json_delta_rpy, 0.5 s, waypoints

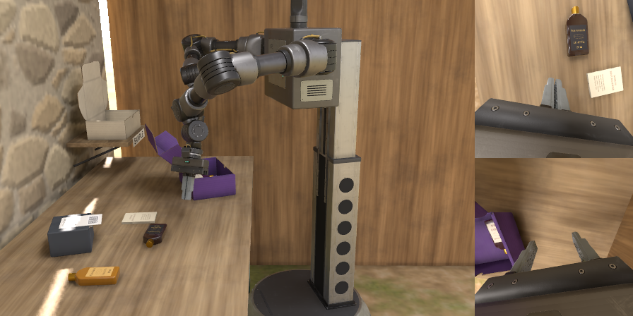R 438 -266 131, 17 2 -99, 12 -99 0, 70. L 523 293 89, 21 32 -93, 83 -55 0, 3. Base. Camera 655 1681 617, -20 -94 -28, -98 22 -2

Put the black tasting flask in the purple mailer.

{"right": {"position": {"x": 0.0, "y": -0.1, "z": 0.0}}, "left": {"position": {"x": 72.4, "y": 52.0, "z": 15.5}, "rotation": {"roll": 0.1, "pitch": 0.1, "yaw": 12.3}, "grip": 0.50}}
